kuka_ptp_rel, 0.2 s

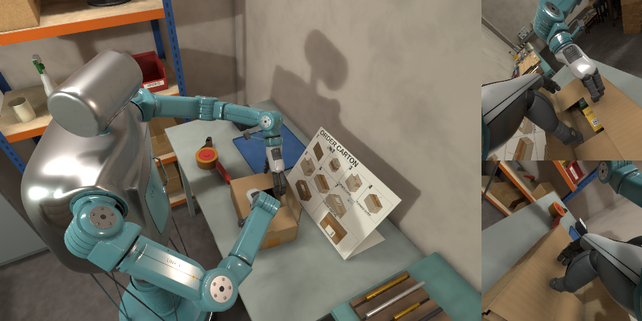R joints 57 23 -68 89 79 -57 -50, 454 15 902, 15 12 -98, -15 98 10, 40, tips 12 20 124, 21 75 126, 4 75 126. L joints 68 27 -60 79 87 -73 -36, 518 77 978, -8 -1 -100, -19 98 1, 96, tips 16 7 123, 21 -108 121, 4 -112 120. Torso joints 353. Base. Camera 325 -636 1795, 8 71 -70, 99 -13 -2

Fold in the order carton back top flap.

R: PTP_REL {A1 -0.02, A2 -0.02, A3 0.00, A4 -0.16, A5 0.09, A6 0.03, A7 -0.17}
R: GRIP(40.6)
R: SET_thumb({thumb_x 1.5, thumb_y -0.6, thumb_z -0.4})
L: PTP_REL {A1 -1.19, A2 3.09, A3 1.80, A4 3.91, A5 -2.03, A6 3.20, A7 9.94}
L: SET_thumb({thumb_x 0.2, thumb_y -9.9, thumb_z 5.1})
L: SET_index({index_x -0.2, index_y 10.4, index_z 5.6})
L: SET_middle({middle_x 0.0, middle_y 10.0, middle_z 4.9})
